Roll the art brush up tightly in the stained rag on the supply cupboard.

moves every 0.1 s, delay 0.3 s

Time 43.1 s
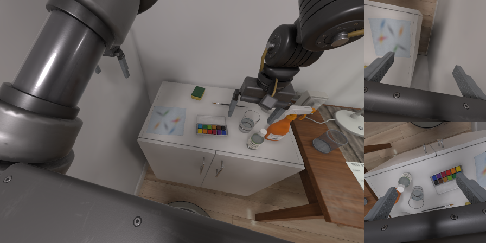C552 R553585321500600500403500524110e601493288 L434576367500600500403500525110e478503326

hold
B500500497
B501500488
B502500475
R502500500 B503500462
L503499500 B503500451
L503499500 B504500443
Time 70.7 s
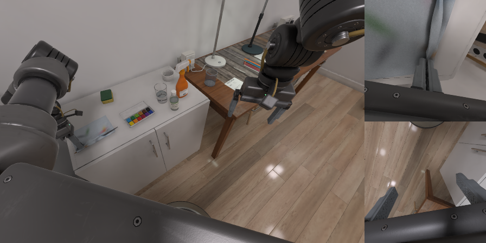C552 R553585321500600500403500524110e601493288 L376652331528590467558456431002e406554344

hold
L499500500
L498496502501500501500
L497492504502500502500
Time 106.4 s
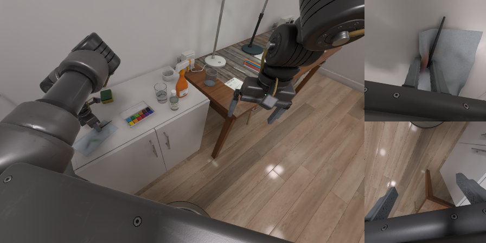C552 R553585321500600500403500524110e601492288 L387653357501600500579499439019e437551350

hold
L499502500500500500497
hold
hold
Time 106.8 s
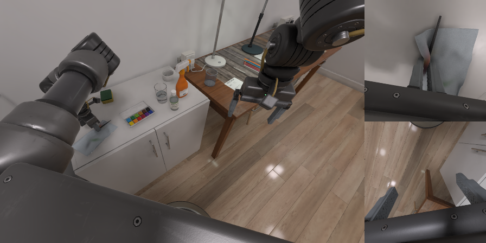C552 R553585321500600500403500524110e601492288 L387653357501600501579500439009e437551350

hold
hold
L499498501501500501500
L499494501502500502500
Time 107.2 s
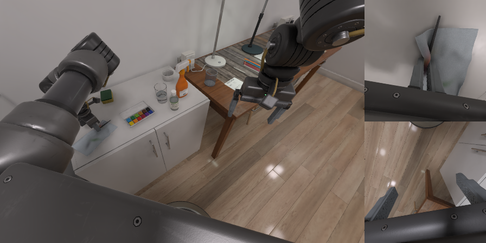C552 R553585321500600500403500524110e601492288 L387653357501600500579499439008e437551350

L499488503503501503500
L498483503504501504500
L498480505505503505500
L497480506505504505500
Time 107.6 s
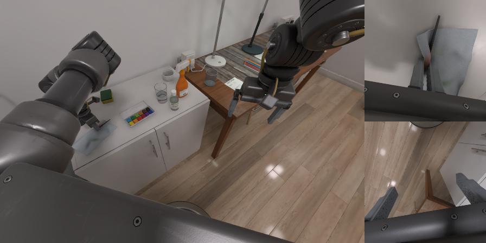C552 R553585321500600500403500524110e601492288 L387652357499600502579502439007e438550350

L497485505504504504500e507488499
L497490504503502503500
hold
hold
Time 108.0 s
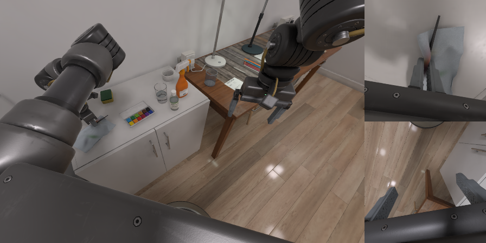C552 R553585321500600500403500524110e601492288 L386644359493599509576511436007e443545349

hold
hold
hold
hold
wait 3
